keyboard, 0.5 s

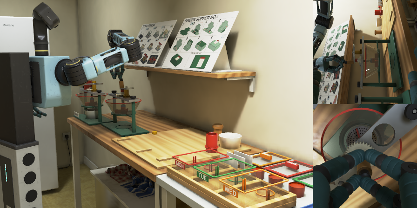R -216 151 1879, 2 100 0, 28 -1 96, 0, tips 18 -6 130, 19 7 130, -19 0 127, -19 -11 131. L -638 293 1851, 88 -3 -48, 4 100 1, 112, tips 19 66 131, 19 -66 131, -19 -66 131, -19 66 131. Base. Camera 448, 0 16 99, 100 1 0

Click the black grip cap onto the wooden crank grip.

R> d1 r15 w1 thumb 0 -3 1 index 0 3 1 middle 0 5 0 ring 0 -5 0 L> d1 w1
